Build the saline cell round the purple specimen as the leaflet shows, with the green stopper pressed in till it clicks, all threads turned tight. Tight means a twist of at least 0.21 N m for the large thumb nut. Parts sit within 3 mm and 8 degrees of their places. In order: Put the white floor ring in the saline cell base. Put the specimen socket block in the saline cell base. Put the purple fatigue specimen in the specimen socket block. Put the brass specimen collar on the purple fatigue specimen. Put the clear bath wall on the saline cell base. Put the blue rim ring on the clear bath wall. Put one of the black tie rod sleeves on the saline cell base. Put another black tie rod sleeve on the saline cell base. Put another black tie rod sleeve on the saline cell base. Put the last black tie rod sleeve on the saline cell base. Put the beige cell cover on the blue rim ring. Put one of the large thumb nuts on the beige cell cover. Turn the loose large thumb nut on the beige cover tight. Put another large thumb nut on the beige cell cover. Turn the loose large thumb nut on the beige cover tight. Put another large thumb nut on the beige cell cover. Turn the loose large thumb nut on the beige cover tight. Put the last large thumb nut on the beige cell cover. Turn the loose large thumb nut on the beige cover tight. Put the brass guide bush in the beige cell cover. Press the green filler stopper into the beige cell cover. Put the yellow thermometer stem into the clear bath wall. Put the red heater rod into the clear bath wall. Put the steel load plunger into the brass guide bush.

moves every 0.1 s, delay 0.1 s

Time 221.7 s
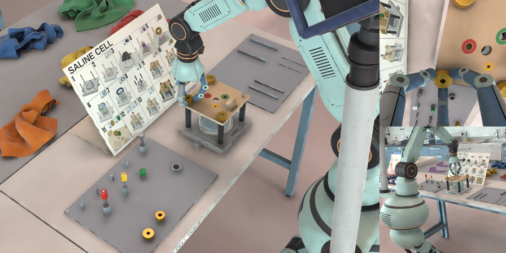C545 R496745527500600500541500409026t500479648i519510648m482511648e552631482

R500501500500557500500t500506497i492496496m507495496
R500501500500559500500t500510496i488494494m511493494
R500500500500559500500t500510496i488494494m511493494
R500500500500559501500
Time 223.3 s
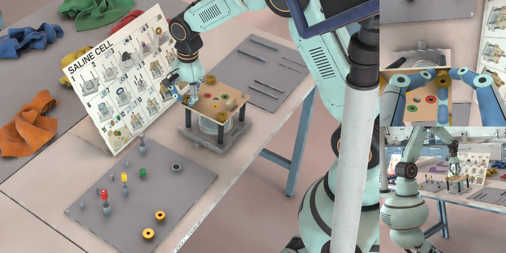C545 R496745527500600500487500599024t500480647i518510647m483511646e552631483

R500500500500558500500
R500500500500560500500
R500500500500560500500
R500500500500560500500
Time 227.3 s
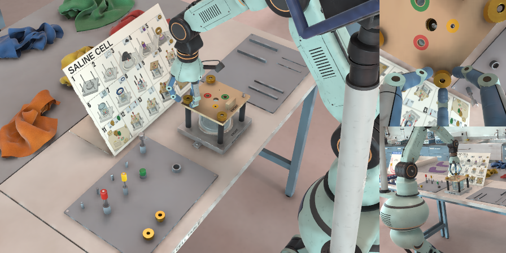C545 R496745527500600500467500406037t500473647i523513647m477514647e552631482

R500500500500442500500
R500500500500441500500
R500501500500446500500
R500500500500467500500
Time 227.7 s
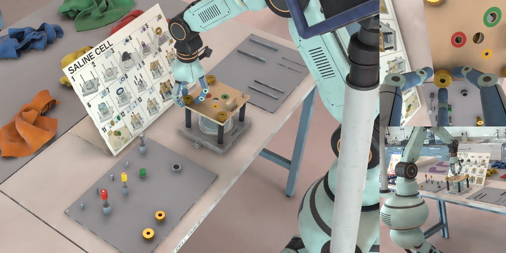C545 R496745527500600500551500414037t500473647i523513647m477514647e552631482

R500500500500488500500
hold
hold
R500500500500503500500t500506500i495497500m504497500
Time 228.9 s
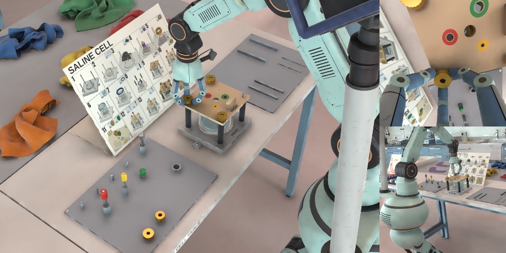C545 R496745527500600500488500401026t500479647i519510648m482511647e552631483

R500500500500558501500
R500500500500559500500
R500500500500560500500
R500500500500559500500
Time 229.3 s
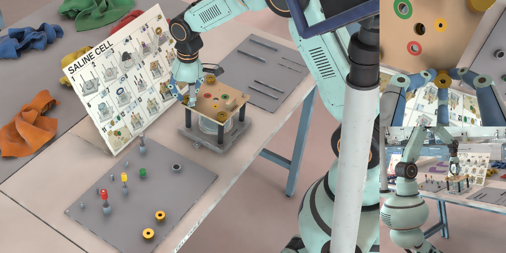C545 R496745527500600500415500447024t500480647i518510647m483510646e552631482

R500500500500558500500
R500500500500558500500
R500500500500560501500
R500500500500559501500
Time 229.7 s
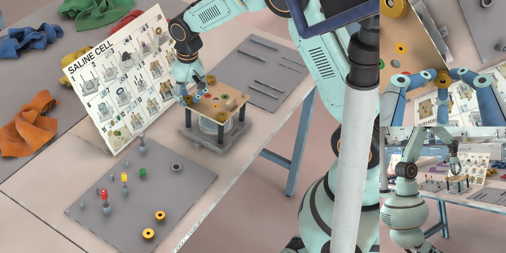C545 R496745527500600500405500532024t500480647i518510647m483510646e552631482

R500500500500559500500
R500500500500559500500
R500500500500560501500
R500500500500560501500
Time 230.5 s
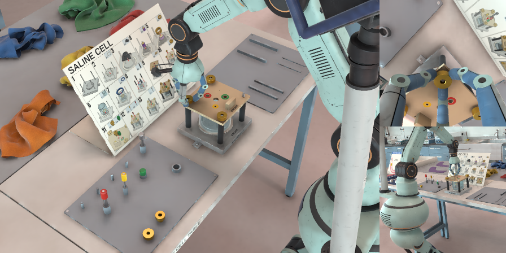C545 R496745527500600500550500586024t500480646i518510647m483510646e552631483

R500500500500560501500
R500500500500560500500
R500499500500559500500
R500500500500558500500
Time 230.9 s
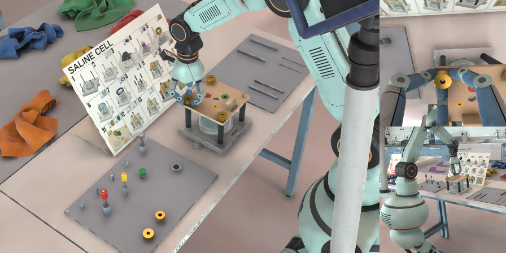C545 R496746527500600500599500514024t500480647i518509647m483510646e552631483

R500500500500555500500
R500499500500535500500
hold
R500500500500502500500t500508497i490494495m508494496
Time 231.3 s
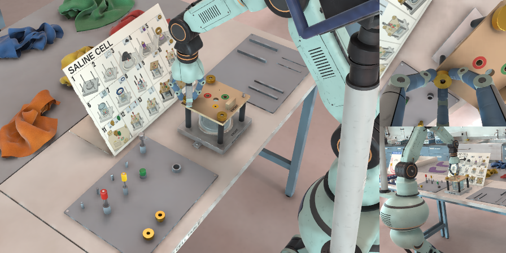C545 R496746527500600500588500453024t500480647i518509647m483510646e552631483

Rt500507498i491495496m506494497
R500499500t500505498i493496497m505496498
R500499500500498500500t500502499i498498499m502499499
R500499500500495500500t500499500i501500500m500501500
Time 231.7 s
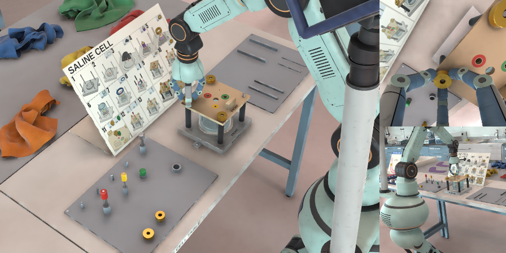C545 R496745527500600500588500453025t500479647i518510647m482510646e552631483

R500499499500488500500t500497500i503501500m498502500
R500499500500478500500t500495500i504502500m496503500
R500500500500463500500t500495499i505503499m495503500
R500500500500449500500i503503499m497501500
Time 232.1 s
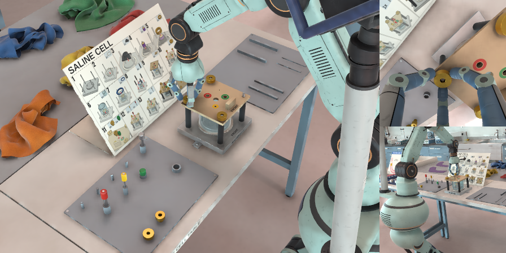C545 R496745527500600500597500477032t500475647i521511647m479512646e552631482

R500500500500443500500t500499500
R500500500500441500500i500501500
R500500500500441500500
R500500500500441500500
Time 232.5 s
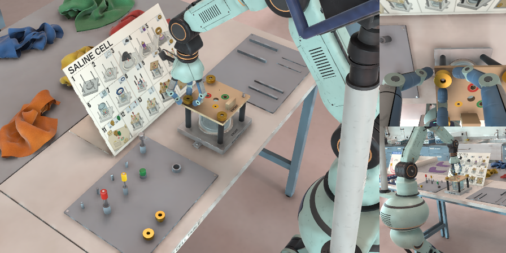C545 R496745527500600500582500557037t500473647i523514646m477513646e552631482

R500500500500440500500
R500500500500441500500
R500500500500442499500
R500500500500442499500
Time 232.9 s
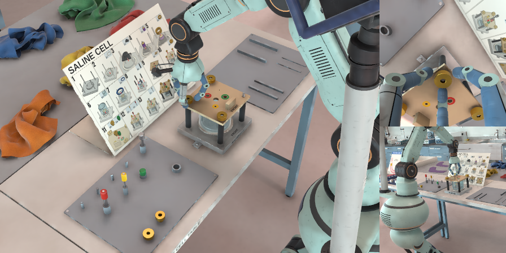C545 R496745527500600500506500600037t500474647i523514646m477513646e552631482

R500501500500442500500
R500500500500442500500
R500500500500442500500
R500500500500442500500
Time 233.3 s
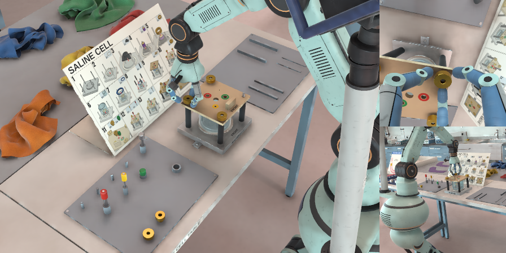C545 R496745527500600500427500569037t500474647i523514646m477513646e552631482

R500500500500441500500
R500500500500442500500
R500500500500441499500
R500500500500442499500
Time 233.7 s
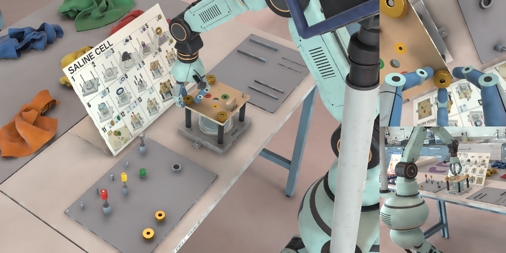C545 R496745527500600500401500488037t500474647i523514646m477513646e552631483

R499500500500441500500
R500500500500442500500
R500500500500443500500
R500500500500442500500
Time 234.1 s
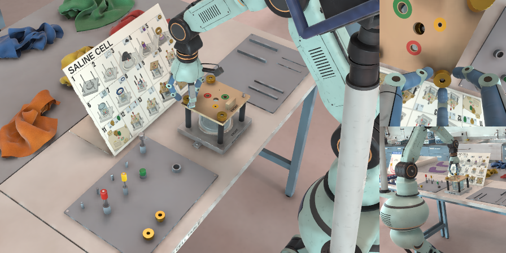C545 R496745527500600500446500416037t500474647i523514646m477513646e552631483

R500500500500441500500
R500500500501441500500
R500500500501442500500
R500500500500445500500
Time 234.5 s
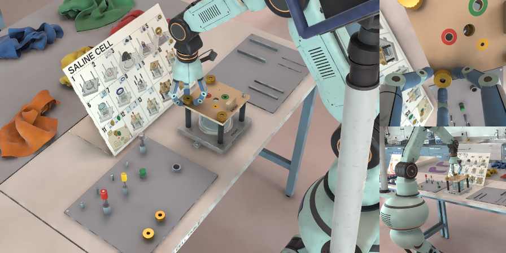C545 R496745527500600500531500405037t500474647i523514646m477513646e552631482

R500500500500466500500
R500500500500488500500
hold
hold
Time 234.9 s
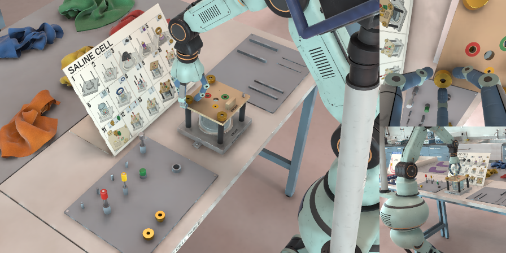C545 R496745527500600500567500426037t500474647i523514646m477513646e552631482

R500501500500502500500t500505500i496497500m504498500
R500501500500505500500
R500500500500510500500t500506500m504498500
R500500500500517500500t500506500i496498500m504498500
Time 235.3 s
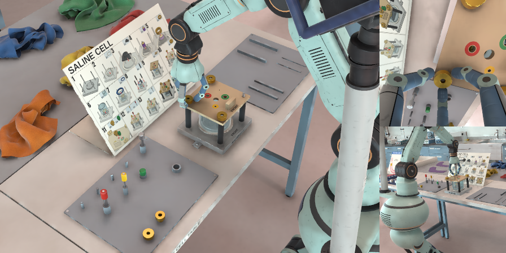C545 R496746527500600500563500422030t500478647i520511647m480511646e552631483

R500500500500533500500t500501500i496498500m504498500
R500500500500550500500i499500500m504498500
R500500500500557500500t500504498i496498498m502498499
R500500500500558500500t500509497i492497497m506496497
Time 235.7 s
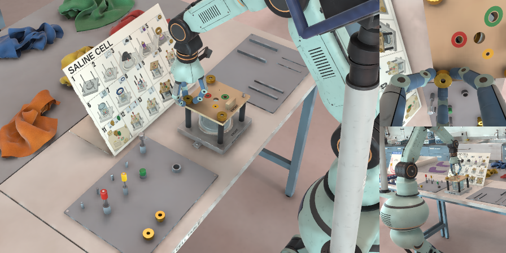C545 R496745527500600500510500401027t500478647i520510647m482511647e552631483

R500500500500560500500t500512495i488494494m510494494
R500500500500559500500m510493494
R500500499500559500500
R500500499500559501500t500510496
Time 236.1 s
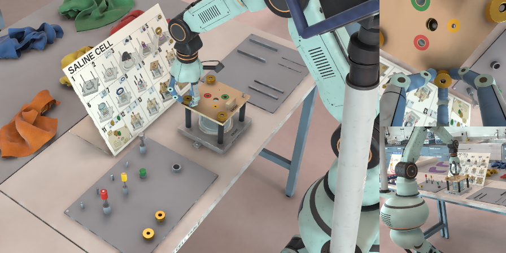C545 R496746527500600500429500430024t500480647i518510646m483510646e552631483

R500500499500558501500m510494495
R500499500500559500500
R500500500500560500500
R499500500500559500500
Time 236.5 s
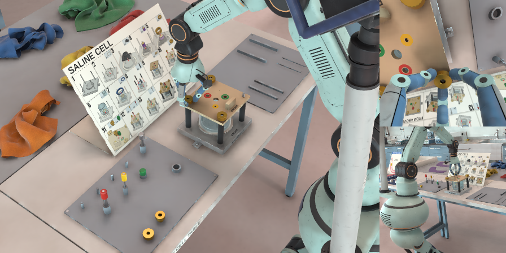C545 R496746527500600500401500511024t500480647i518510646m482510646e552631483

R499499500500559501500
R499500500500558501500
R500500500500559501500
R500500500500559500500
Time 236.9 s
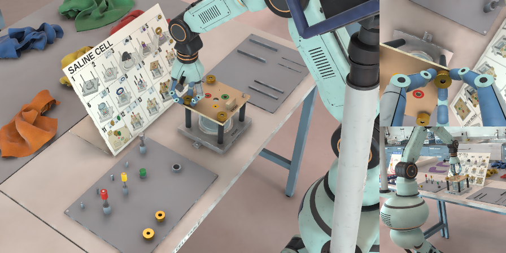C545 R496746527500600500445500584024t500480647i518510646m482510646e552631483

R499500500500560500500
R499500500500559500500
R500499500500559501500
R500500500500558501500
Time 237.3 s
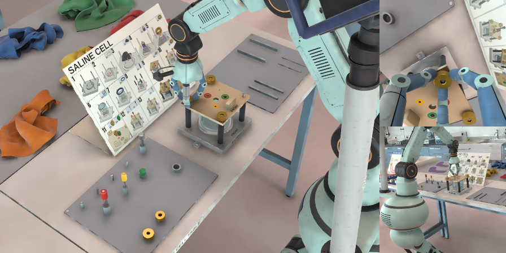C545 R496746527500600500530500595024t500480647i518510646m482510646e552631483

R500500500500560500500
R500499500500559500500
R500500500500560500500
R500500500500560500500
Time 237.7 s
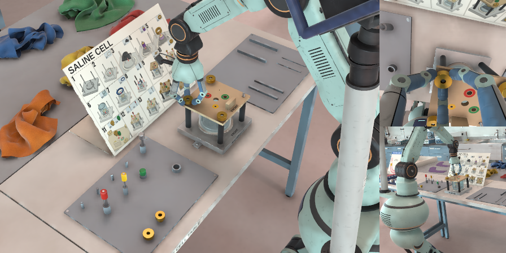C545 R496746527500600500593500536024t500481647i518510646m482511646e552631483

R500500500500558500500
R500500500500555500500i490493495m510492495
R500499500500535500500
R500499500500512500500
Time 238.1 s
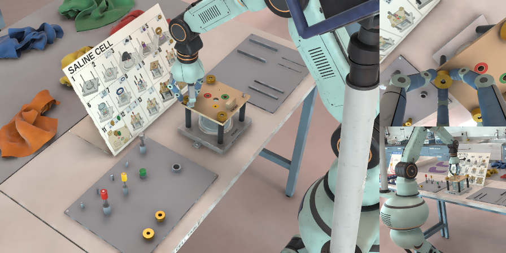C545 R496746527500600500590500457024t500481647i518510646m482510646e552631483

hold
hold
hold
R500499500500498499500t500507497i493495497m508494496
R500498500500495499500t500502499i497498499m503498499
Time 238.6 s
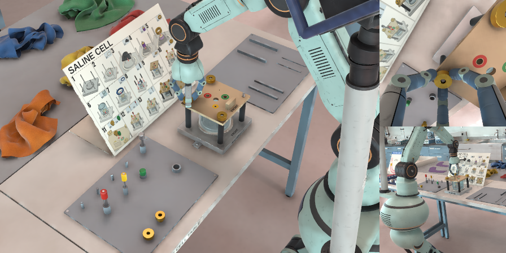C545 R496746527500600500588500453024t500480647i518510646m482510646e551631483

R500498500500488500500t500499500i501501500m499501500
R500498500500479500500t500497500i503501500m497502500
R500498500500463500500t500495500i505502500m496503500
R500499499500449500500t500494500i505502500m496503500
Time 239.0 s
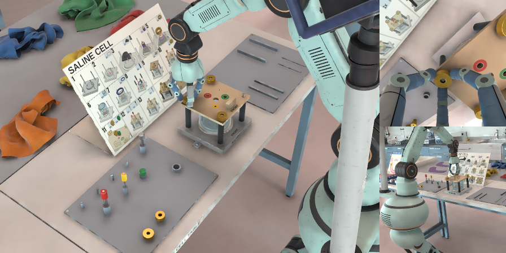C545 R496745527500600500597500477029t500478647i520511646m480511646e552631483

R501500499500444500500t500496500i502501500
R500501500500442500500m499501500
R500500501500442500500
R500500500500441500500
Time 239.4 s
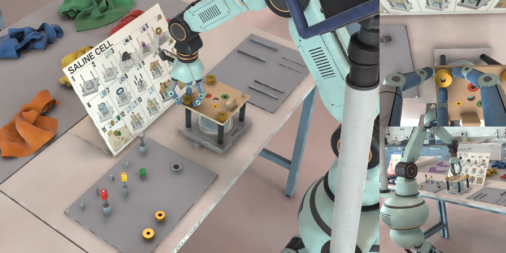C545 R496745527500600500582500558037t500473647i523513647m477513647e552631482

R500500500500441500500
R500500500500441500500
R500500500500441500500
R500500500500441499500
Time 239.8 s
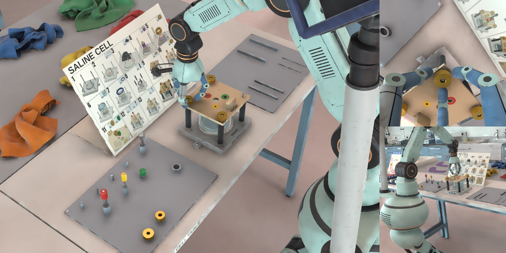C545 R496745527500600500508500600037t500473647i523513647m477514647e552631482

R500500500500441499500
R500500500500441500500
R500500500500441500500
R500500500500442499500
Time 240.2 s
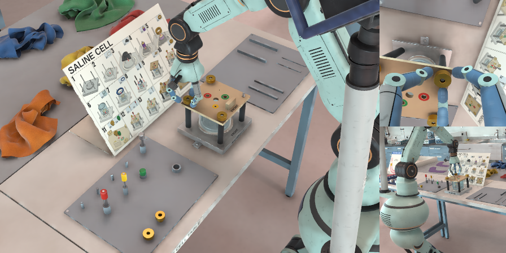C545 R496745527500600500428500569037t500473647i523513647m477514647e552631482

R500500500500442499500
R500500500500442500500
R500500500500442500500
R500500500500442499500
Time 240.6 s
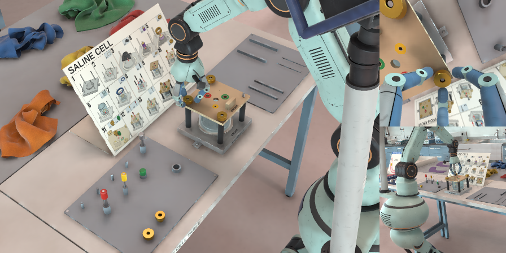C545 R496745527500600500401500489037t500473647i523513647m477514647e552631482

R500501500500441499500
R500501500500446500500
R500500500500467500500
R500499500500488500500
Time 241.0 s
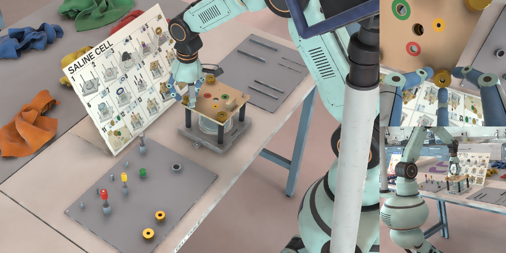C545 R496745527500600500442500419037t500473647i523513647m477514647e552631482

R500500500500498500500
hold
Rt500506500i496498500m504497500
R500500500500502500500
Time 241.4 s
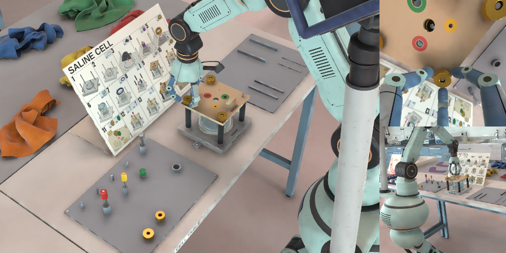C545 R496745527500600500443500418035t500474647i522512647m478513647e552631482

R500500500500505500500t500506500i496498500m504497500
R500500500500510500500i496498500m504498500
R500500500500516500500t500501499i496498500m504498500
R500500500500530500500t500505498i495498498m504498498
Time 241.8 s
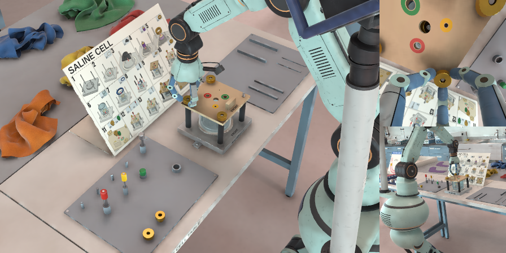C545 R496745527500600500432500427027t500478647i519511647m481511647e552631482

R500500500500544500500t500513494i486492492m514491492
R500500500500550500500t500521490i477487485m522486485
R499500500500551500500t500522488i475486483m525484483
R499499500500551501500t500521489i475487484m524484484
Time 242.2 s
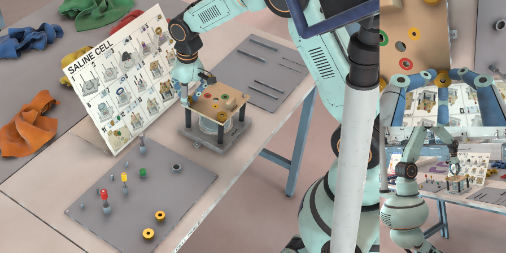C545 R496746527501600500401501489023t500481646i517509646m484511646e552631483

R500499500500551501500t500521489
R500499500500550500500
R500499500500551500500
R500499500500552501500
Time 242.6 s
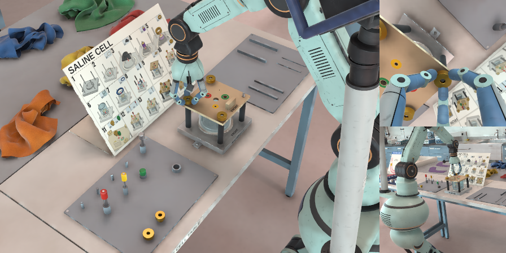C545 R496746527501600500420500560023t500481646i517509646m483511646e552631483

R500499500500550501500
R500499500500542500500
R500499500500533500500
R500499500500529500500m523483484
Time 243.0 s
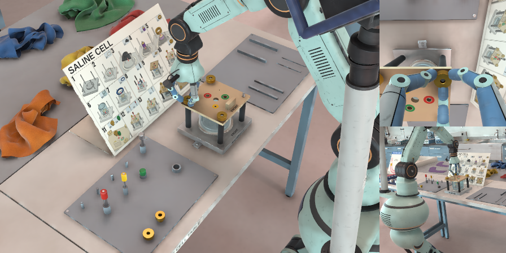C545 R496746527500600500472500596023t500481646i517509646m483511646e552631483

R500499500500528500500
R500499500500527500500
R500499500501527500500
R500499500501528500500
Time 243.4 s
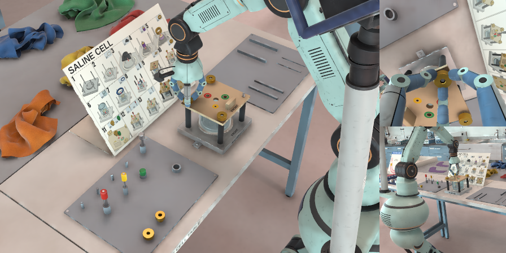C545 R496746527500600500513500599023t500481646i517509646m483510646e551631483

R500499500500528500500
R500499500500528500500
R500499500500528500500
R500499500500527501500
